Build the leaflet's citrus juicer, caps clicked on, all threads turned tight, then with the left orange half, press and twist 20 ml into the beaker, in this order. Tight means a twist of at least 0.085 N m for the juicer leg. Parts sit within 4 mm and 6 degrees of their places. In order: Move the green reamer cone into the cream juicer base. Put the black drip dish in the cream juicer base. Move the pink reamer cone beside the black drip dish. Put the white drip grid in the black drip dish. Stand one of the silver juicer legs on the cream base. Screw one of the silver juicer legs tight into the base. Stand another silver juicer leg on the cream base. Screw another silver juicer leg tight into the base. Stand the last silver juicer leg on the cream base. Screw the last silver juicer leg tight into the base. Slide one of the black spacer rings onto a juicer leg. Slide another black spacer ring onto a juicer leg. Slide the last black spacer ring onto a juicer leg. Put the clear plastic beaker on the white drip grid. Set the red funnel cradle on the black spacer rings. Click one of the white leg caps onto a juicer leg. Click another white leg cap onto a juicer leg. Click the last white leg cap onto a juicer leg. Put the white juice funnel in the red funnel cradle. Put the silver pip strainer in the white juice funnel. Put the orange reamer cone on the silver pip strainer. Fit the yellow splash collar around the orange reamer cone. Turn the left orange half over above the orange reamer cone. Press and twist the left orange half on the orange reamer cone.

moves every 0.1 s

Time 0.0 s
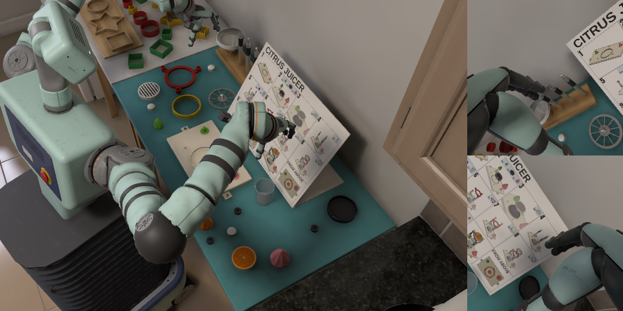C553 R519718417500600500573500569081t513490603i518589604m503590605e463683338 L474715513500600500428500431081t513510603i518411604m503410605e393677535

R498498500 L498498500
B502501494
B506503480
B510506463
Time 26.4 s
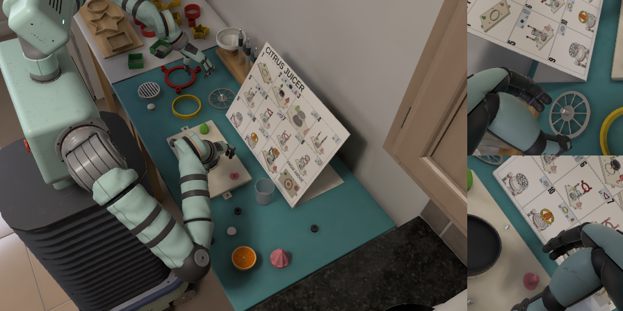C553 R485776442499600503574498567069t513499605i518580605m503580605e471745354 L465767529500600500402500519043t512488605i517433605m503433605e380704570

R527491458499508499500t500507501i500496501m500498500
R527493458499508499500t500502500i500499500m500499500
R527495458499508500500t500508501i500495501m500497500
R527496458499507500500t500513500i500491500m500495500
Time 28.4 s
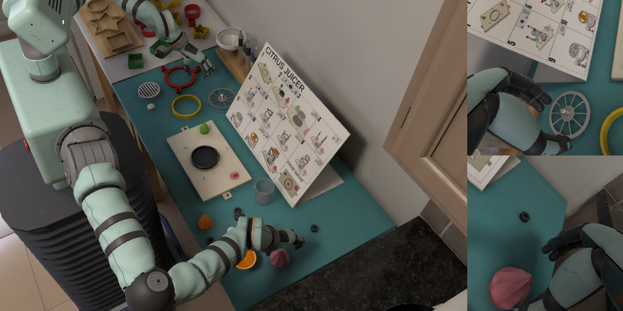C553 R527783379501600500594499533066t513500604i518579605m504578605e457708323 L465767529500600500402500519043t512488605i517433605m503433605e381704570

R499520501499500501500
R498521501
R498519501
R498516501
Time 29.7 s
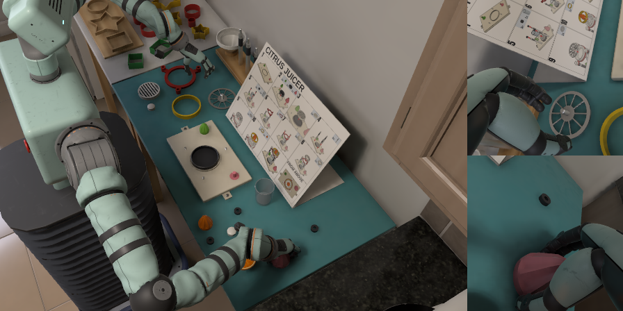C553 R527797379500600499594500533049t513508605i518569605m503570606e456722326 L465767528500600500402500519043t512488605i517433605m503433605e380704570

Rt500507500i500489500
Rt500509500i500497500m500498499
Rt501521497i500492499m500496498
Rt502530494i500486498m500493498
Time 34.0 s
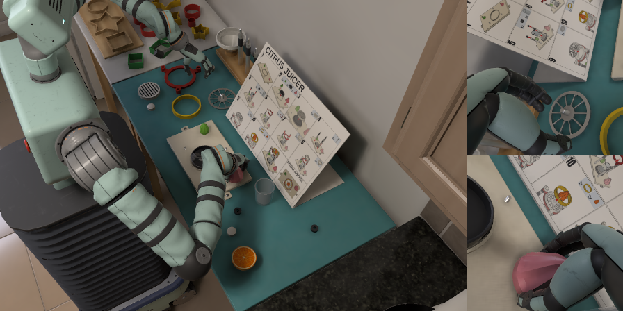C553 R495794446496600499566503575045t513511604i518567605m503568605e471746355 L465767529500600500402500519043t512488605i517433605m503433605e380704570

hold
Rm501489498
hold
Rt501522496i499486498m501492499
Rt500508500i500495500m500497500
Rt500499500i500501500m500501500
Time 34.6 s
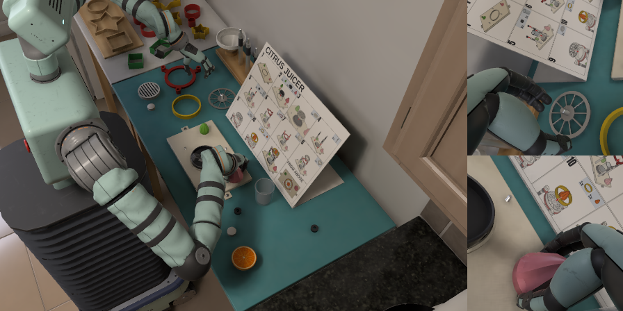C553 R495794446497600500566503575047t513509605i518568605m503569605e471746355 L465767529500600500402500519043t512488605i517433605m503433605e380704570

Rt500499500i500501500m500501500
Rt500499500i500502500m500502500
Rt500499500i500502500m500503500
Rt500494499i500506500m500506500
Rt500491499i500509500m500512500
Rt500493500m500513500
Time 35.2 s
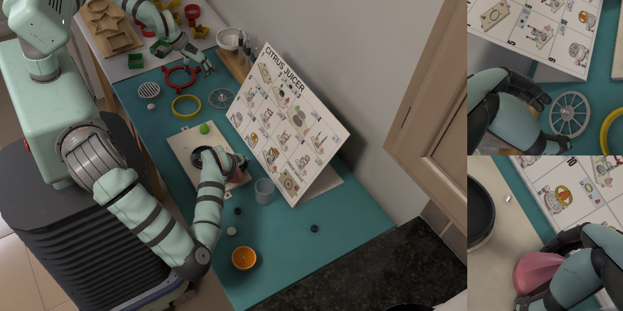C553 R495794446497600499566503575060t513503604i518575606m503574605e471746355 L465767529500600500402500519043t512488605i517433605m503433605e380704570

Rt500497500i499503500m500511500
R500498499m501507500 L497499500t500503500i500498500m500498500
R499490499t500501500 L488503502500499500500t500508500i500492500m500492500
R499479500m500499500 L477507504500498500500t500513500i500487500m500487500
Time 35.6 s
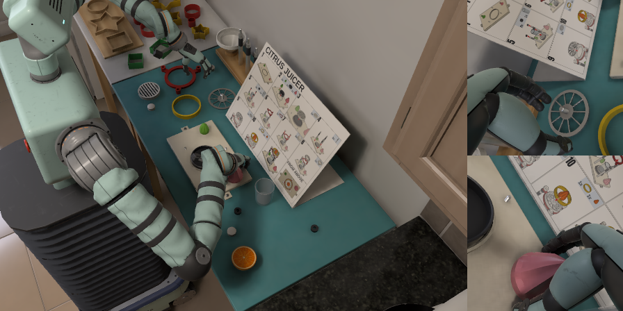C553 R495792446496600499566503575069t513500604i517578606m504586605e471746355 L463768529500600500402500518049t512491605i518430606m503430605e378704570

R500466499m500494501 L467511507500497500500t500516499i500484499m500484500
R501459494500498500500m500493501 L461513509500496500500t500515499i500486499m500485500
R506466481500493499500m500495500 L458514508500495501500
R512476467500489499500 L458514508500495501500
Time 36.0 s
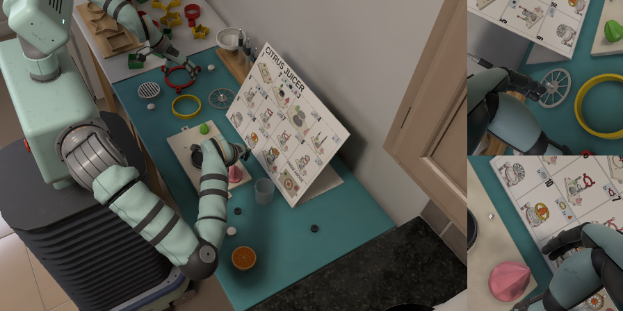C553 R497778442497600499562502578066t512500604i517578606m504579606e476736350 L447774533500600500401500512081t512509604i518412604m503412605e364704571

R515482460500488500500 L459514508500496500500
R517484459500487499500 L459514508500496500500
R517485459501487499500 L459514509500495501500
R515486462501488499500 L460514509500496501500
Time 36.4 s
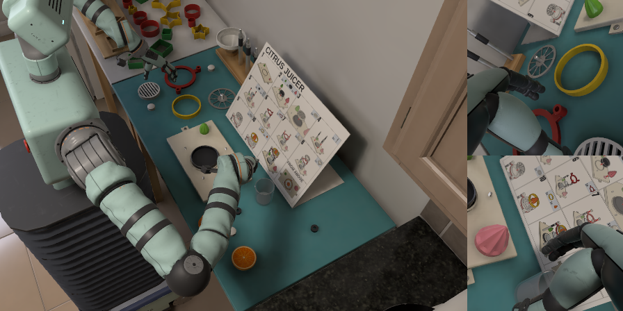C553 R504771425499600500546501589066t512500604i517578606m504578605e472716335 L429780537500600500400500505081t512510603i518411604m503411605e349701569

R512488470500490499500 L467514507500497500500
R509491479500493499500 L476512505500497500500
R505495489500496500500 L488507503
hold
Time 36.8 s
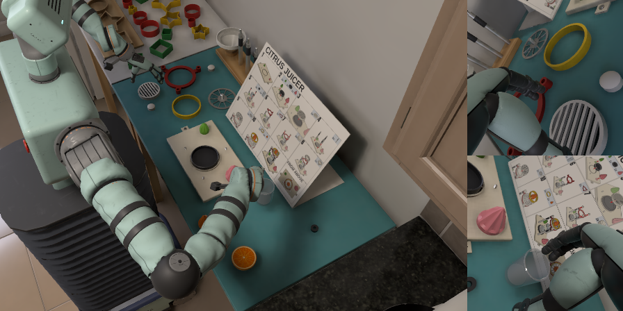C553 R508767415500600500535500594066t512500604i517578606m504578605e469705330 L419786539500600500400500502081t512510603i518411604m503411605e342699567

L499499500
hold
hold
hold
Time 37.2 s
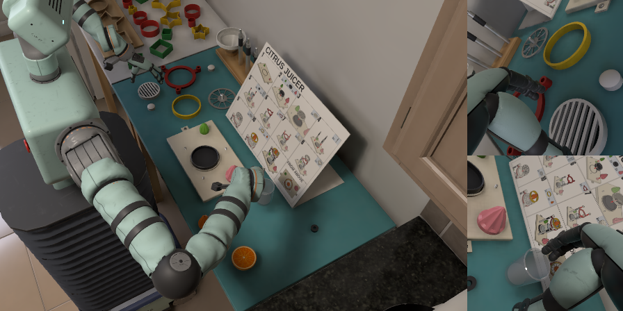C553 R508767415499600500535500594066t512500604i517578606m504578605e469705330 L419786539500600500400500502081t512510603i518411604m503411605e342699567

R498499499
hold
hold
hold
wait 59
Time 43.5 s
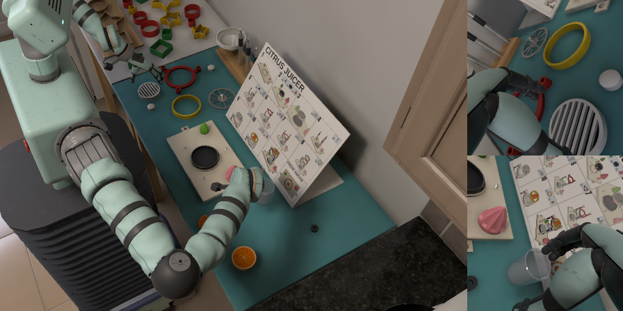C553 R508767415499600500535500594066t512500604i517578606m504578605e469705330 L419786539500600500400500502081t512510603i518411604m503411605e342699567

L500507499
L500514498
L499515499
L499514500501500500500
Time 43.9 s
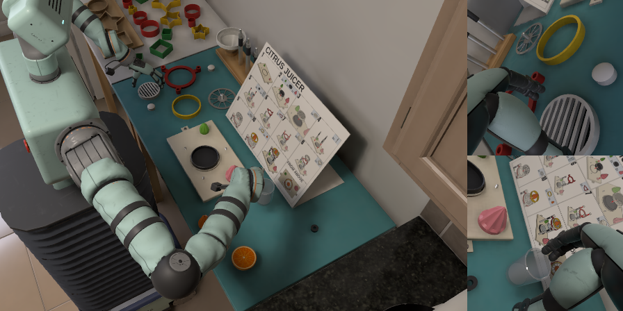C553 R508767415499600500535500594066t512500604i517578606m504578605e469705330 L419792539500600500400500502081t512510603i518411604m503411605e342703567

L499513499
L499511499
L499506499
hold
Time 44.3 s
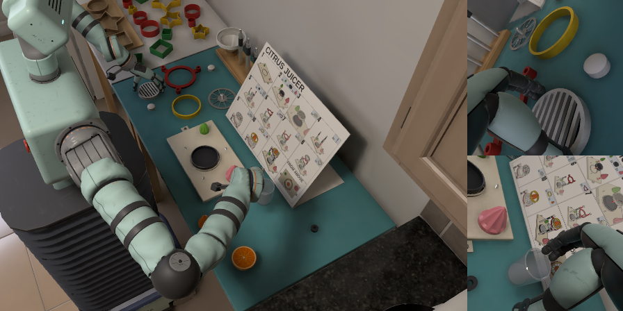C553 R508767415499600500535500594066t512500604i517578606m504578605e469704330 L419796539500600501400500502081t512510603i518411604m503411605e343708567

hold
Lt500493501i500506501m500503500
Lt500491501i500508501m500508500
Lt500492501i500507501m500512500
Lt500498500i500501500m500505500
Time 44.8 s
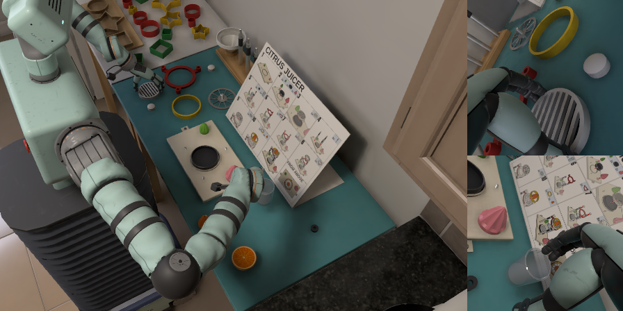C553 R508767415499600500535500594066t512500604i517578606m504578605e469705330 L419796539500600501400500502074t512504604i518417605m503418605e343708567

Lt500496501i500503501m500499500
Lt500488501i500506501m500501500
Lt501481501i500511501m500504500
Lt501480501i500512501m500506500
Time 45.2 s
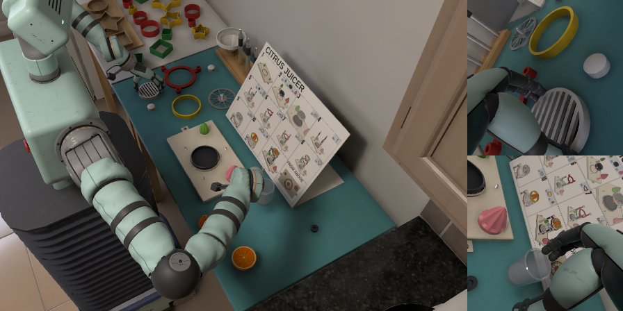C553 R508767415499600500535500594066t512500604i517578606m504578605e469705330 L419796539500600501400500502072t513502604i518418605m503417605e343708567

L499497500i500513501m500507500
L500489500
L502481496
L511479483500499500500e511497503
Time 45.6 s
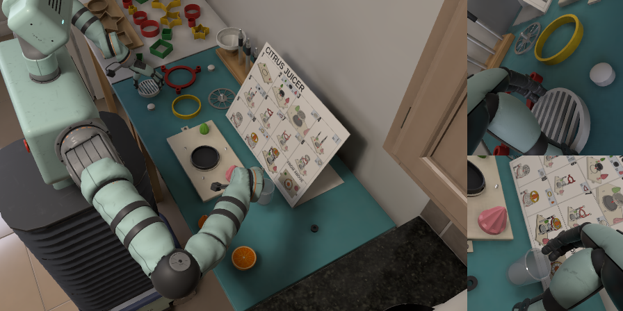C553 R508767415499600500535500594066t512500604i517578606m504578605e469704330 L420791537500600501400500501072t513502604i518418605m503418605e343705567

L521481469500498500500e520512505
L526483461500498500500e528525504
L528484459500497500500
R499498500 L529486458500497499500
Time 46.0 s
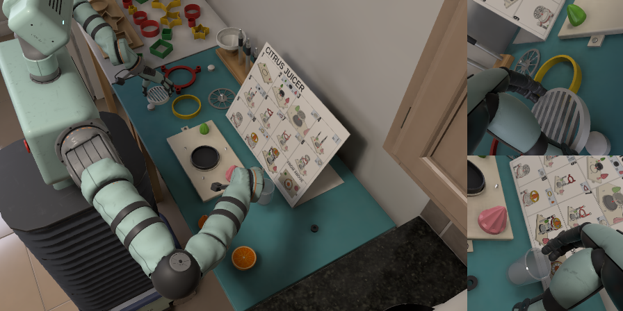C553 R508767415499600500535500594066t512500604i517578606m504578605e469705330 L432784521500600500400500497072t513502604i518418605m503418605e354715569

L528488457500498499500
L528490458500498500500
L528491458500497500500e554533482
L529494457500497499500e554530476
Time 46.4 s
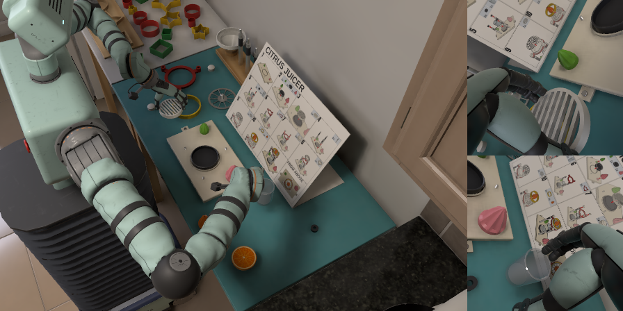C553 R508767415499600500535500594066t512500604i517578606m504578605e469704330 L445781502500600500400500493072t513502604i518418605m503418605e376731563

L529496457500497499500e552529471
L528498458500497500500e549526466
L528500458500498500500e545522463
L529502458500498499500e541517460
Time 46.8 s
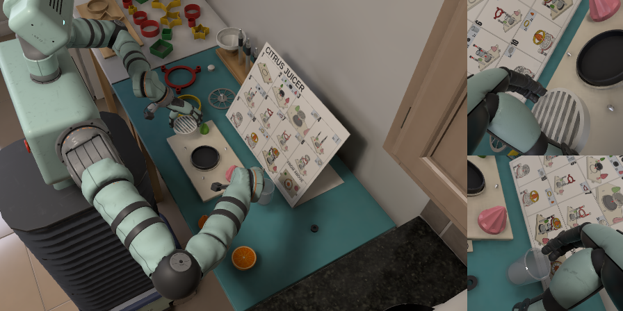C553 R508767415499600500535500594066t512500604i517578606m504578605e469704330 L458781483499600500401499489072t513502604i518418605m503418605e398742549

L528504458500497499500e537514458
L528505459500497499500e533511458
L526507461500498499500e528508459
L519509471e519505470
